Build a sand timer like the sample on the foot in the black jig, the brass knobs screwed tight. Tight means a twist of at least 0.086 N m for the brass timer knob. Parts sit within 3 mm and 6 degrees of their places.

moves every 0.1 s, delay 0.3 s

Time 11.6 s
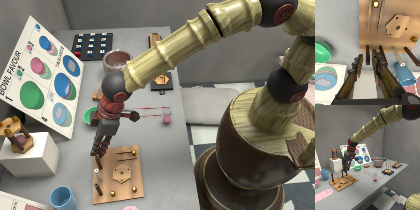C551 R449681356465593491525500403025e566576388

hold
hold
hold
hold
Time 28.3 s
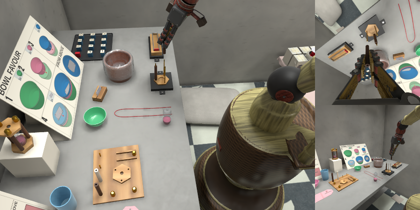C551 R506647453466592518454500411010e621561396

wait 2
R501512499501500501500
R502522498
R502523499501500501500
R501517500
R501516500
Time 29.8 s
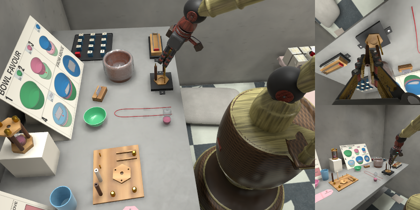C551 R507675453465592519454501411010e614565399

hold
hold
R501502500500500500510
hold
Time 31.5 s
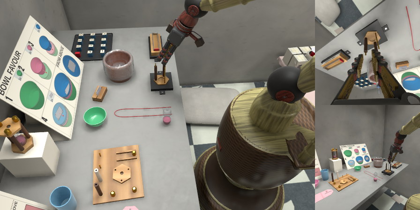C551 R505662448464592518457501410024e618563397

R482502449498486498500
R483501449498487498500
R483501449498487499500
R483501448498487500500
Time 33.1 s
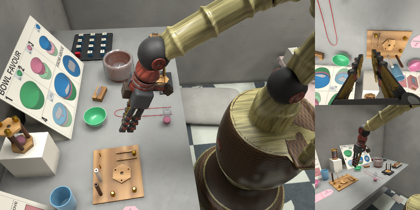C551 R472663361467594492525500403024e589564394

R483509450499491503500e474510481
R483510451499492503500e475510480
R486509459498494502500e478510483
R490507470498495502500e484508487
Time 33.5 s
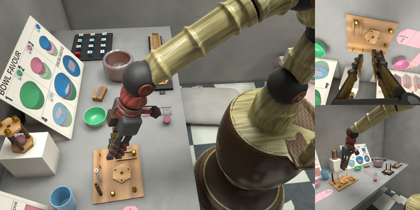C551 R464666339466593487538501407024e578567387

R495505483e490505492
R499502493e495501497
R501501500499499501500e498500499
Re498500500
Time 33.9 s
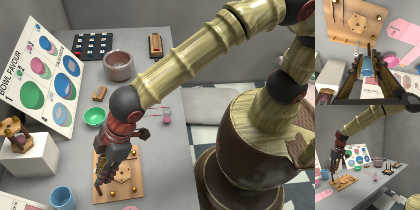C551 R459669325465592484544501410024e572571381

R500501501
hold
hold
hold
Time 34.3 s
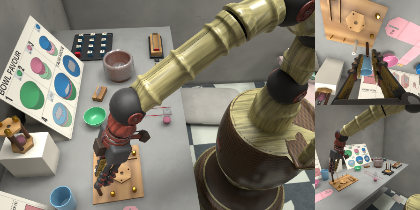C551 R459669324465592483545500410024e571571381

R501500502
hold
hold
R500502501
R498510499
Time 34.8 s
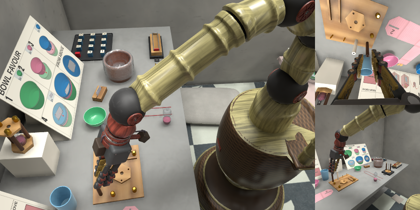C551 R459669325465592483545500410024e571571381

R495518498
R493522497
R493521497
R494518498
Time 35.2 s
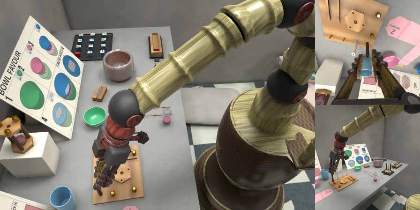C551 R458672324465592483545500410024e570572380

R496514498
R498508499
hold
hold
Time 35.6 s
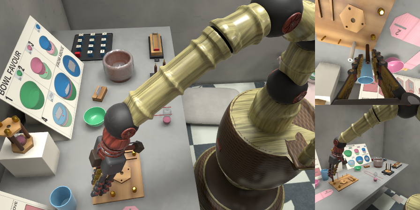C551 R454681322465592483545500410024e564576377

R502500502500500500476
hold
hold
hold
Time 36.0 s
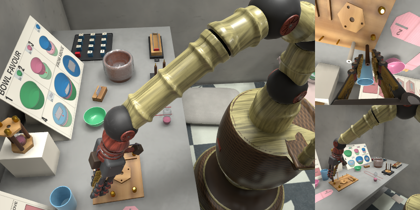C551 R454682322465592483545500410024e564576377

hold
hold
hold
hold
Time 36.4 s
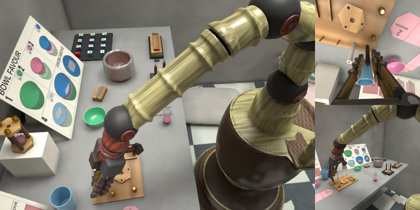C551 R454682322465592483545500410017e564576377

hold
hold
hold
hold
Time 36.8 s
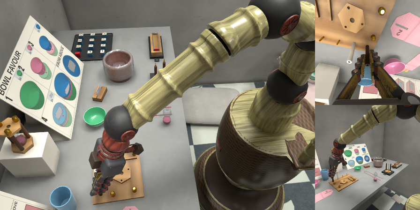C551 R454682322465592483545500410010e564576377

R500488501
R500474501
R501462501
R502458501
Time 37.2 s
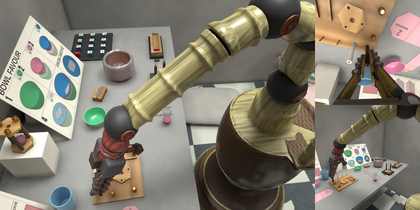C551 R454681322465592483545500410010e564576377

R501453501
R501451503
R506454515500502500500
R512463528500504500500
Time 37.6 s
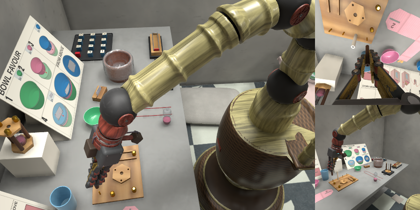C551 R454662322465592483545500410010e569570380

R518479540500506500500
R520492547500507500500
R521500550500507499500
R521501550500507499500
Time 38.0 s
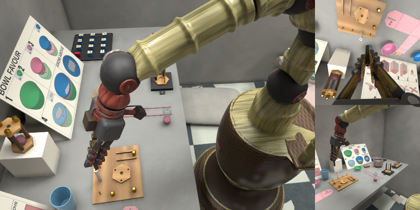C551 R459645333463592484540500408010e578564386

R522502550501508499500
R522502550501509499500
R522501550501509499500
R521502551501510500500
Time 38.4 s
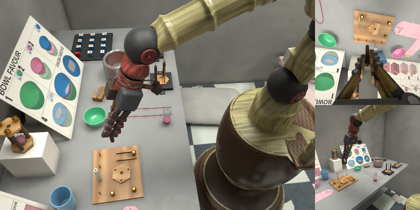C551 R467645352462592487531499405010e588561393

R521502551501510500500
R522502550501511499500
R522501550501511499500
R522502551501511499500
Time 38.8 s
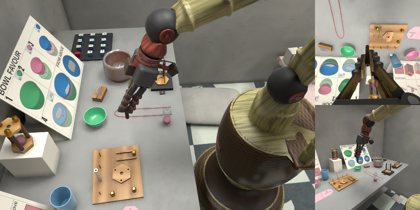C551 R478645376460592493516499401010e605559400

R522502551501511499500
R522502551501512499500
R521502551501513500500
R521503551501513500500
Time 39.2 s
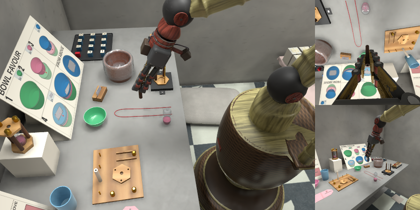C551 R488645397460592499500499400010e616559401

R522503551501513499500
R522503551501513499500
R522503550501513499500
R521504548501513499500
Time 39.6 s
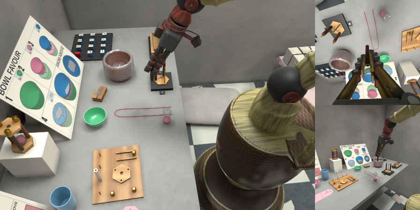C551 R496646416461592505484499401010e622560399

R516504539501511500500
R511502527502508500500
R507502514
R503502505
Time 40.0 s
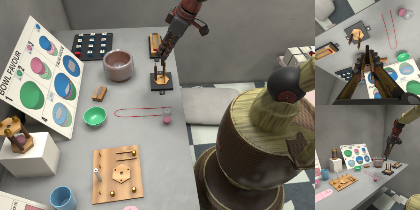C551 R505647437463592512466498406010e626560396

hold
hold
R500512500
R501523500
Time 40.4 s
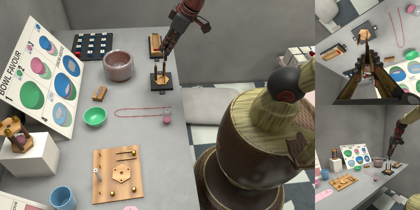C551 R507647442464592515461500408010e626560395

R501523500501500500500
R501516500
R501516500
R501520501
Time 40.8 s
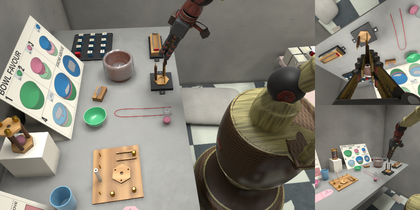C551 R507654442464592516461501408010e625561395

R501529501
R501538500
R501539500
R501532500
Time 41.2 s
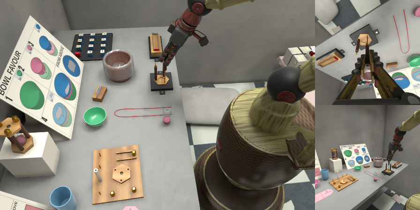C551 R507663442464592516461501408010e622561397

R501523500
R502517500
hold
R501503501
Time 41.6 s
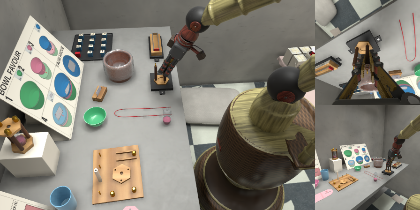C551 R507676442464592516461501408010e617563398

hold
hold
R501502500500500500510
hold
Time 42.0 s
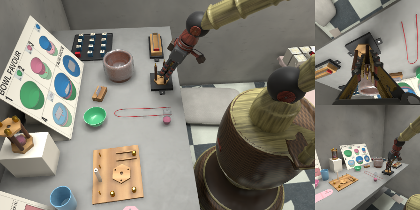C551 R507679442464592516461501408010e615563399

hold
hold
hold
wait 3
R501493501
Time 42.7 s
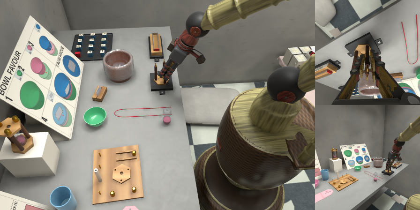C551 R507679442464592516461501408020e615563399

R500480501
R500467499
R501459496500498499503
R501466490499494496500
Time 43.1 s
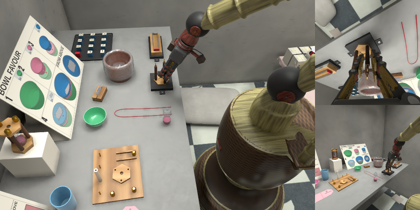C551 R507677442464592516461501408020e617563398

R500483481498489492500
R500498475498486489500
R500502473499485488500
R501502472499485489500
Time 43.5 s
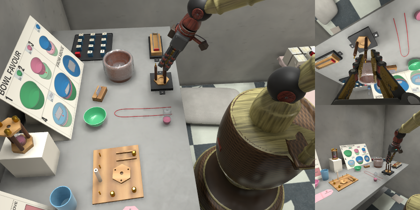C551 R508662438466593513467502406021e621560397

R502502472498485490500
R502503472498484490500
R501503471499484490500
R501503470499484491500
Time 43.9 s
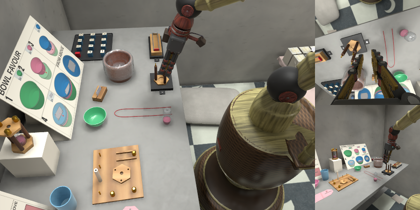C551 R507661426480598506489504401023e615558400

R502504470499483493500
R501505469499482494500
R501506468499482495500
R501507469499482497500
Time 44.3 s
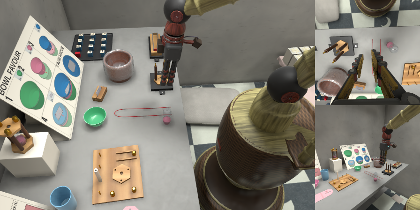C551 R507662413493600502514503401023e608558401

R501507470499482498500
R501506474499485499500
R501505480499489499500
R501503488499493500500
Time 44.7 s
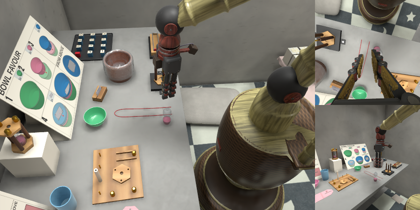C551 R507664400499600501540501408023e604558401

hold
R501501500499499500500
hold
hold
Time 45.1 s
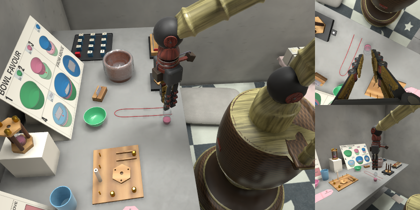C551 R507666392500600501553501415023e603558400

R500510502
R500518502
R500517502
R500512501
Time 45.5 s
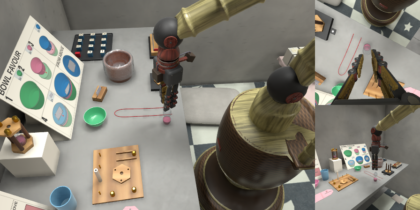C551 R507666392500600500554500416023e602558400

R500509501
R501508501
hold
hold
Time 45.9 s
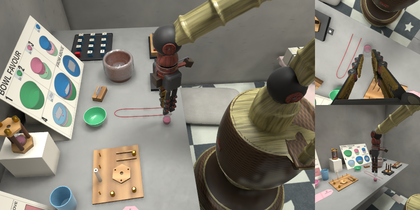C551 R506673392500600500554500416023e599559400

R501501501500500500477
hold
hold
hold
